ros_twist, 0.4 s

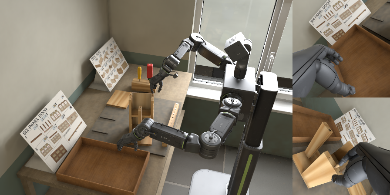R 508 62 1128, 1 1 -100, 82 58 1, 14, tips 13 21 104, 13 58 105, 6 36 62, -8 34 56, -18 33 50. L 538 482 1050, -1 -1 -100, -100 0 1, 61, tips 12 -2 105, 18 -76 105, 3 -76 105, -11 -77 102, -23 -78 91. Base. Camera 168 1482 2134, 22 -78 -58, -96 -28 2

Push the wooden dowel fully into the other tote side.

right_twist: {linear: {x: -0.001, y: 0.001, z: -0.024}, angular: {x: -0.02, y: 0.00, z: 0.00}}
right_gripper: {position: 0.014}
right_thumb: {thumb_x: 0.000, thumb_y: 0.000, thumb_z: 0.000}
right_index: {index_x: 0.000, index_y: 0.000, index_z: 0.000}
right_middle: {middle_x: 0.000, middle_y: 0.000, middle_z: 0.000}
right_ring: {ring_x: 0.000, ring_y: 0.000, ring_z: 0.000}
right_little: {little_x: 0.000, little_y: 0.000, little_z: 0.000}
left_twist: {linear: {x: 0.000, y: 0.000, z: 0.000}, angular: {x: 0.00, y: 0.00, z: 0.00}}
left_gripper: {position: 0.062}
left_thumb: {thumb_x: 0.000, thumb_y: 0.000, thumb_z: 0.000}
left_index: {index_x: 0.000, index_y: 0.000, index_z: 0.000}
left_middle: {middle_x: 0.000, middle_y: 0.000, middle_z: 0.000}
left_ring: {ring_x: 0.000, ring_y: 0.000, ring_z: 0.000}
left_little: {little_x: 0.000, little_y: 0.000, little_z: 0.000}
cmd_vel: {linear: {x: 0.000, y: 0.000}, angular: {z: 0.000}}
